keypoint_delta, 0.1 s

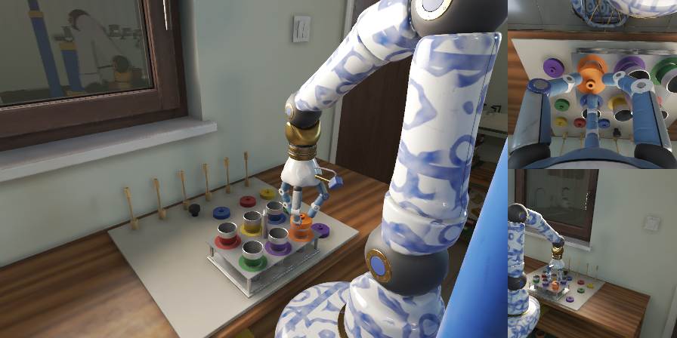R 109 402 620, 3 100 0, -98 3 -19, 35, tips 0 -26 145, 22 13 145, -22 12 145. Base. Camera 522, 0 42 91, 100 0 0

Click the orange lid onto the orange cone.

R500506500486500497515499502t500504498i494497498m507497497
